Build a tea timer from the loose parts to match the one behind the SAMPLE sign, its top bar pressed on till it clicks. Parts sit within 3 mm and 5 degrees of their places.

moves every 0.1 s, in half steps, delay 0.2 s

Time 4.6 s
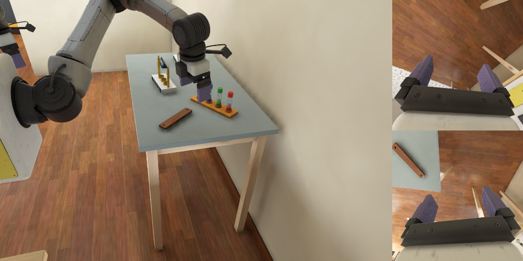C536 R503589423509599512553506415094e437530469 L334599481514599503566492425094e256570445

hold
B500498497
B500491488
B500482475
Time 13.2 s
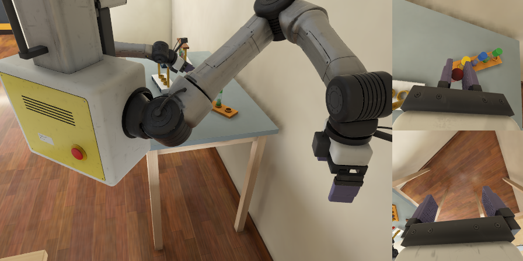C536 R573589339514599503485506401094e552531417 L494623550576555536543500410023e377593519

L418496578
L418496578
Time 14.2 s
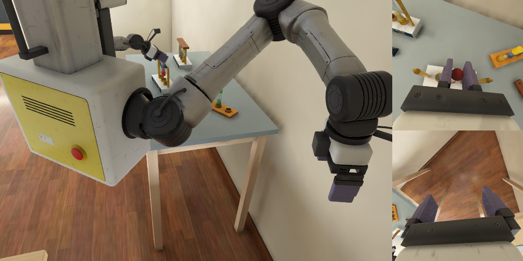C536 R573589339514599503485506401094e552530417 L462625582576555535542500409023e362595517

hold
L502504500
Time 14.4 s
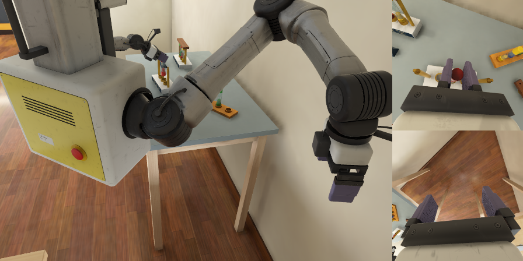C536 R573589339514599503485506401094e552530417 L462624582576555534541500409023e362596517

L502514500
L500524498
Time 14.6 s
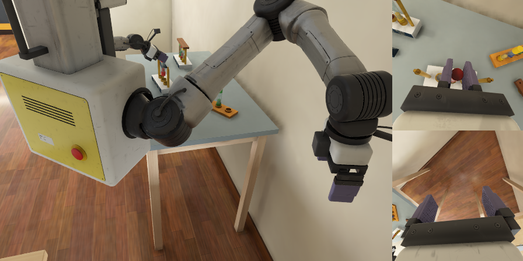C536 R573589339514599503485506401094e552530417 L462625582576555534541500409023e362596517

L500524498
L500520500
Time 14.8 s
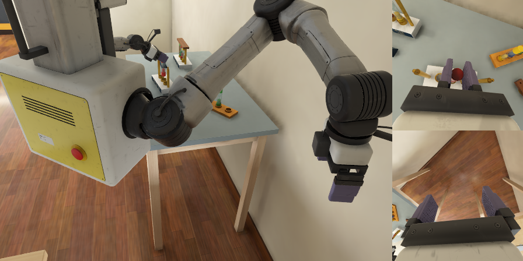C536 R573589339514599503485506401094e552530417 L462627582576555534541500409023e363597516

L500516500
L500516500
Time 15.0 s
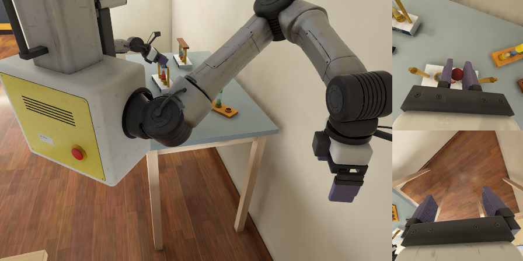C536 R573589339514599503485506401094e552530417 L462629582576555534541500409023e363598516

L500516500
L502514500
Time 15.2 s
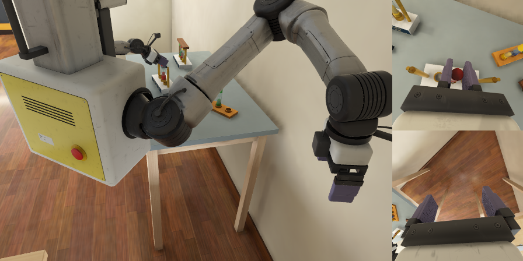C536 R573589339514599503485506401094e552530417 L462630582576555534541500409023e363599516

L500506500
L500502500
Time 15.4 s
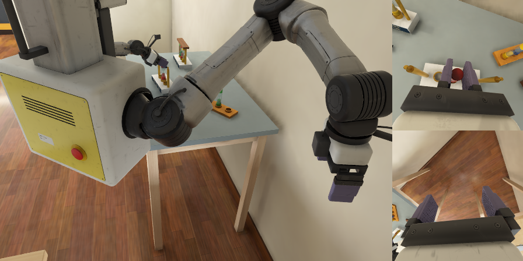C536 R573589339514599503485506401094e552530417 L462632582576555534541500409023e363600516

hold
hold
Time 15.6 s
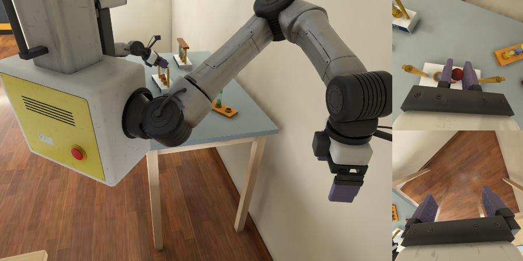C536 R573589339514599503485506401094e552530417 L462633582576555534541500409023e363600516

L500502500500500500510
L500502500500500500508
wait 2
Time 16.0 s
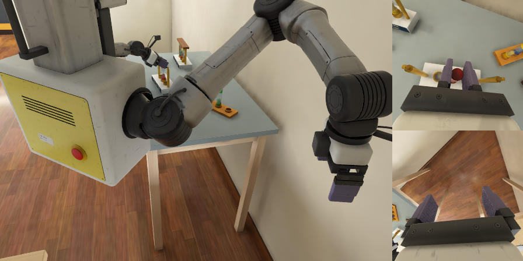C536 R573589339514599503485506401094e552530417 L462633582576555534541500409023e363600516

hold
hold
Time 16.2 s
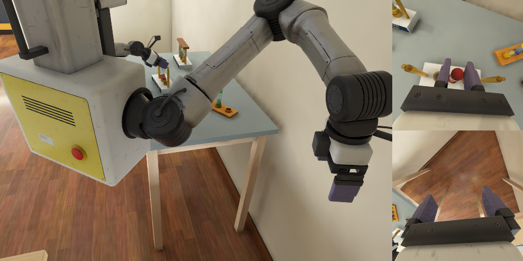C536 R573589339514599503485506401094e552530417 L462633582576555534541500409031e363600516

L498488500
L494470496
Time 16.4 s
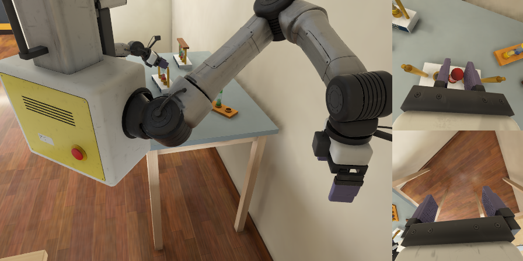C536 R573589339514599503485506401094e552530417 L462633582576555534541500409031e363600516

L506458484500500500511
L533462465e506462506
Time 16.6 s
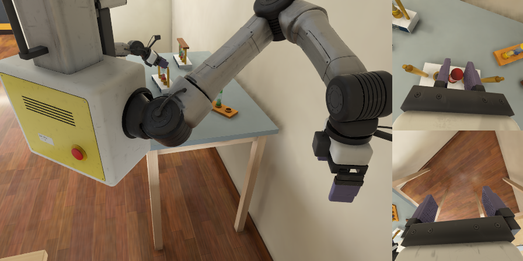C536 R573589339514599503485506401094e552530417 L462630582576555534541500409031e362599516

L561478447500498500500
L579490438
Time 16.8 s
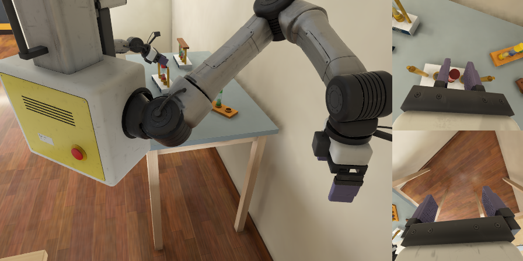C536 R573590339514599503485506401094e552531417 L464626579576555534541500409031e362595517

L585500436
L583504438
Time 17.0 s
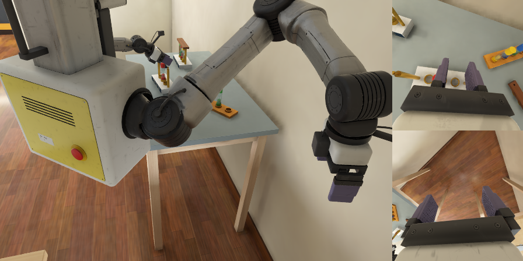C536 R573589339514599503485506401094e552531417 L473625572576555535542500409042e366592517

L583504436
L583502436500498500500
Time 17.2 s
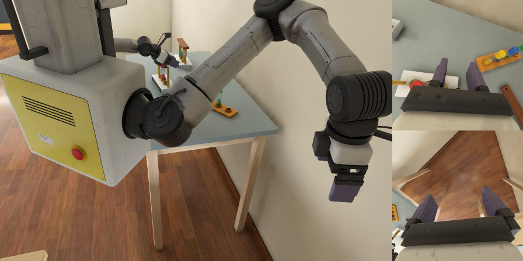C536 R573589339514599503485506401094e552531417 L481625565576555535542500409042e371592518

L585502436
L583504436e564514499
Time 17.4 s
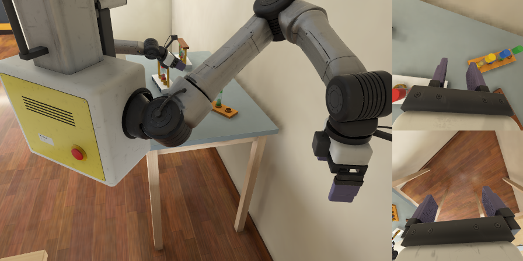C536 R573589339514599503485506401094e552531417 L490625558576555536542500409042e377593519

L583502436e570510498
L583502436500498500500e572512494
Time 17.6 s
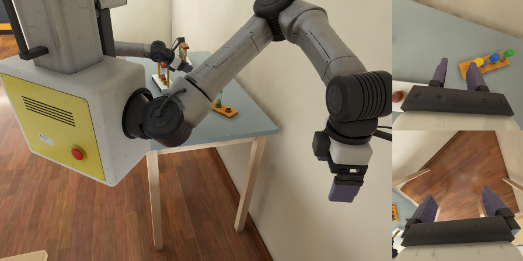C536 R573589339514599503485506401094e552530417 L499626551576555536543500410042e384594518

L585504436e578512492
L585502436
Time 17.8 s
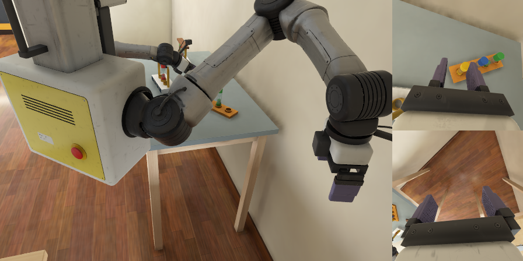C536 R573590339514599503485506401094e552530416 L507626544575555536543500410042e392596518

L581504438
L581500438500498500500
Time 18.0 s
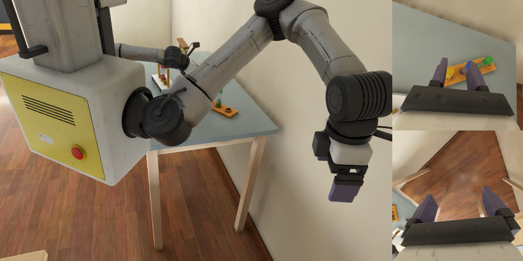C536 R573590339514599503485506401094e552531417 L516627537575555536544500410042e400597516

L571502446e573506478
L557502457e554498481
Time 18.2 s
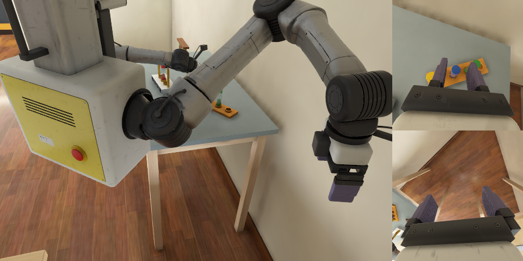C536 R573589339514599503485506401094e552531417 L525627531575555537544500410042e408598514

L535502475e534500487
hold
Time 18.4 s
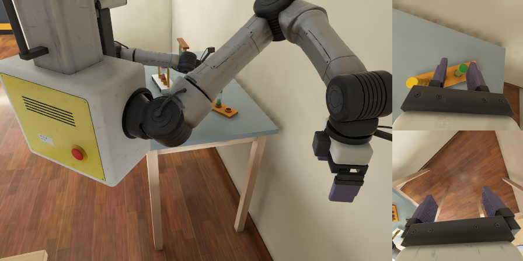C536 R573589339515599503485505401094e552530417 L531627526575555537544500410042e415598512

hold
L498500500
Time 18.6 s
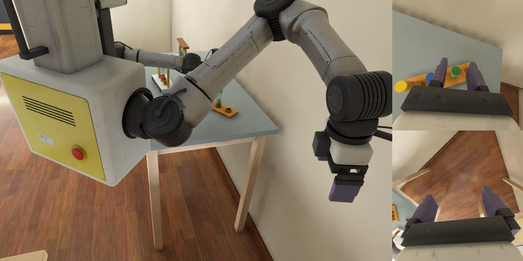C536 R573589339515599503485506401094e552530417 L533627524575555537544500410042e417598511

hold
L506510502
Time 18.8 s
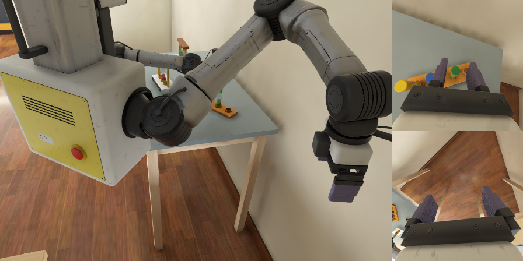C536 R573589339514599503485506401094e552530417 L533627524575555537544500410042e417599511

L512530506
L516544506
L516544506500500498500
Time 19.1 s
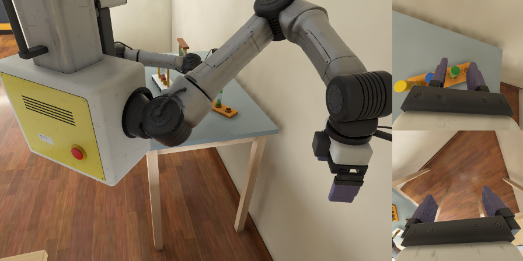C536 R573589339514599503485506401094e552530417 L534628525575555537544500410042e418600510

L510534504
L504516502
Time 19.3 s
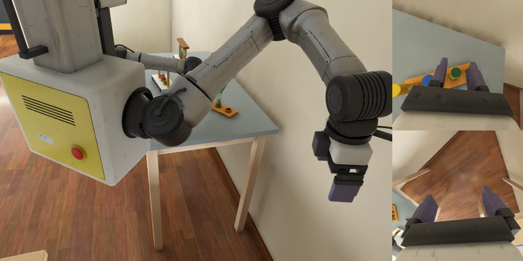C536 R573589339514599503485506401094e552530417 L535633525575555537544500410042e420603509

hold
L500500500
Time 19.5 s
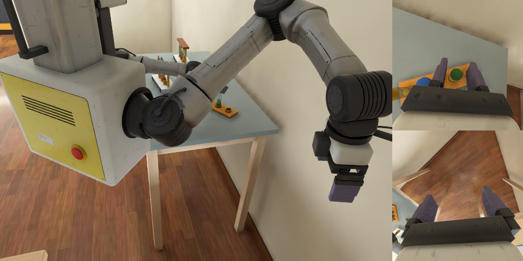C536 R573589339514599503485506401094e552530417 L536636526575554537544500410042e420605508

L500500500500500500475
hold
